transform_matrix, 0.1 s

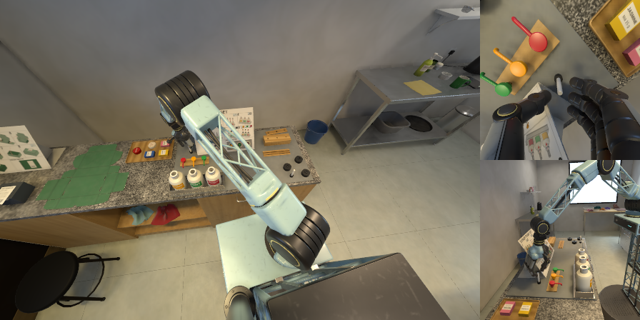R 809 343 105, 14 -7 -99, 84 54 8, 31, tips 0 -28 176, 30 26 178, 0 26 178, -30 26 178. Base. Camera 11 185 940, 56 -15 -81, -26 -97 0
matrix: -0.523 0.841 0.140 0.809 0.841 0.536 -0.075 0.343 -0.138 0.078 -0.987 0.105; gripper: 0.031; thumb: 0.000 -0.028 0.176; index: 0.030 0.026 0.178; middle: 0.000 0.026 0.178; ring: -0.030 0.026 0.178
base: 0.000 0.000 0.000

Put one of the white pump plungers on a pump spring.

matrix: -0.524 0.840 0.142 0.809 0.841 0.537 -0.074 0.343 -0.138 0.081 -0.987 0.089; gripper: 0.030; thumb: 0.000 -0.026 0.175; index: 0.030 0.024 0.178; middle: 0.000 0.025 0.178; ring: -0.030 0.025 0.178
